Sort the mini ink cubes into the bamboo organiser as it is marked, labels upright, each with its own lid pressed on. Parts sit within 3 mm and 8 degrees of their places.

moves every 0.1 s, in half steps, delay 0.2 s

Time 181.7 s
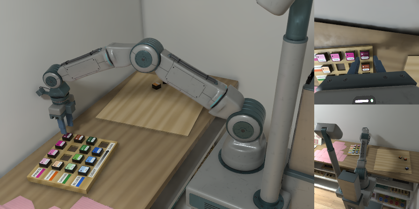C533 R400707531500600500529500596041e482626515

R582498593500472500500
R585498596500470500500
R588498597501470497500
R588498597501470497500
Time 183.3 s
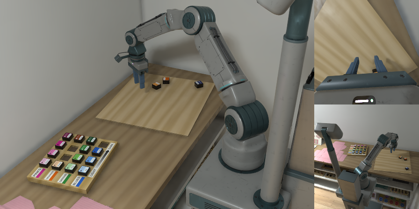C533 R468706608500600500449500586046e526612552

R563530571502480499500e533536540
R544526551500486500500e518528527
R522518525500492500500e509516516
R508510509
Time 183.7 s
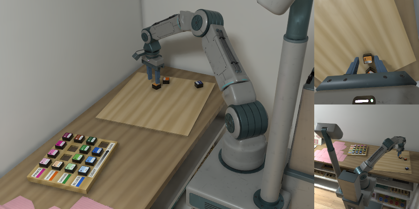C533 R483711625500600500435500576046e535619562

hold
R500500500
hold
hold
hold
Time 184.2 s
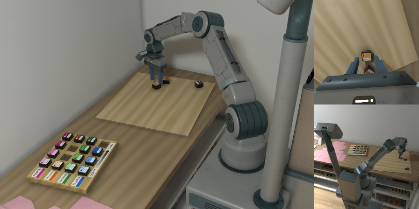C533 R485713627500600500434500575046e536622564

R500508500
R498516501
R498522501
R498522501
R499518498
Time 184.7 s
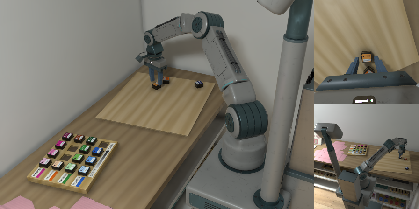C533 R484715627500600500434500575046e536622564

R499512498
R500506500
hold
hold
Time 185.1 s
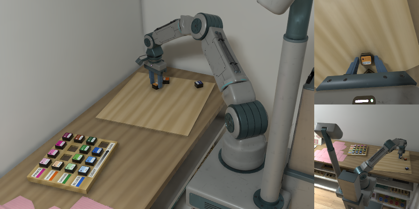C533 R484718627500600500434500575046e536624565

R500498500500500500474
hold
hold
hold
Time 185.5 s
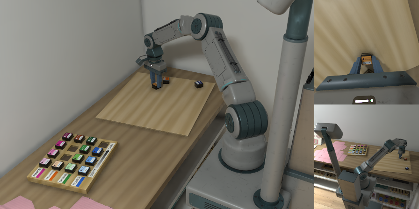C533 R484719627500600500434500575032e536624565

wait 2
R500486500
R500472500
R499458498
R498454494
R488452481500504500500
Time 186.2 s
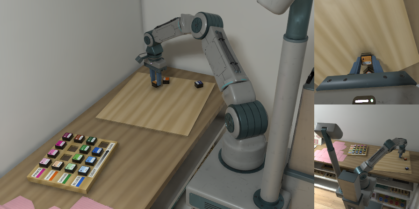C533 R484715627500600500434500575032e536623564

R474460461500508500500
R456474434500514500500
R443488414500520500500
R436496402500524500500
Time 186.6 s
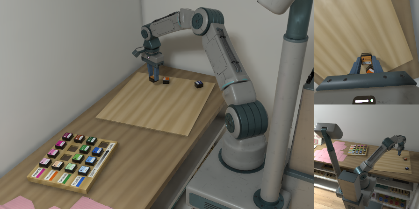C533 R481706622500600500437500577032e535617560

R433500396500524500500
R432500394498524501500
R431500395498524501500
R431498397500526500500
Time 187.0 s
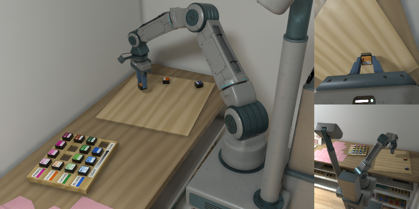C533 R469705604500600501449499586032e529610551

R433500396500526500500
R431500395500524500500
R432500394498524501500
R431500397498524501500
